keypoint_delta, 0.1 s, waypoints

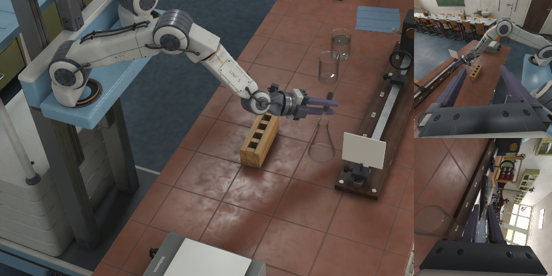R 248 1285 1422, 88 40 26, 38 -92 11, 18. L -34 959 1789, 1 36 -93, -100 -7 -4, 80. Camera 1411, -6 69 72, 100 8 0

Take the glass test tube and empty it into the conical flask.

R501501499503490505499501499 L500500500
